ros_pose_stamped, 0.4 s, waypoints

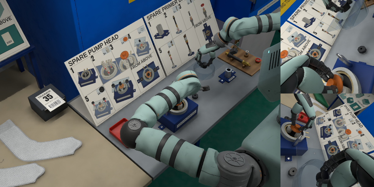R 496 -199 162, 0 0 -100, 77 64 0, 14, tips 12 25 104, 20 51 105, 5 52 105. L 477 -10 109, 0 0 -100, -91 42 0, 16, tips 12 -24 104, 20 -52 105, 5 -55 105. Base. Camera -151 780 1160, 51 -48 -71, -70 -71 -3
right_pose: {position: {x: 0.4957, y: -0.1986, z: 0.1624}, orientation: {x: -0.426, y: -0.905, z: 0.000, w: 0.002}}
right_gripper: {position: 0.0142}
right_thumb: {thumb_x: 0.0122, thumb_y: 0.0246, thumb_z: 0.1040}
right_index: {index_x: 0.0198, index_y: 0.0510, index_z: 0.1051}
right_middle: {middle_x: 0.0052, middle_y: 0.0519, middle_z: 0.1052}
left_pose: {position: {x: 0.4772, y: -0.0103, z: 0.1087}, orientation: {x: -0.538, y: 0.843, z: 0.001, w: 0.003}}
left_gripper: {position: 0.0160}
left_thumb: {thumb_x: 0.0122, thumb_y: -0.0244, thumb_z: 0.1042}
left_index: {index_x: 0.0197, index_y: -0.0516, index_z: 0.1047}
left_middle: {middle_x: 0.0046, middle_y: -0.0545, middle_z: 0.1050}
base: {forward: 0.0000, left: 0.0000, turn_left: 0.000}

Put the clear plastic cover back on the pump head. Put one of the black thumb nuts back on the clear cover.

right_pose: {position: {x: 0.4957, y: -0.1985, z: 0.1627}, orientation: {x: -0.426, y: -0.905, z: 0.000, w: 0.001}}
right_gripper: {position: 0.0001}
right_thumb: {thumb_x: 0.0141, thumb_y: 0.0407, thumb_z: 0.0990}
right_index: {index_x: 0.0182, index_y: 0.0422, index_z: 0.1022}
right_middle: {middle_x: 0.0049, middle_y: 0.0448, middle_z: 0.1022}
left_pose: {position: {x: 0.4772, y: -0.0094, z: 0.1130}, orientation: {x: -0.538, y: 0.843, z: 0.001, w: 0.003}}
left_gripper: {position: 0.0283}
left_thumb: {thumb_x: 0.0127, thumb_y: -0.0178, thumb_z: 0.1042}
left_index: {index_x: 0.0196, index_y: -0.0605, index_z: 0.1047}
left_middle: {middle_x: 0.0056, middle_y: -0.0608, middle_z: 0.1050}
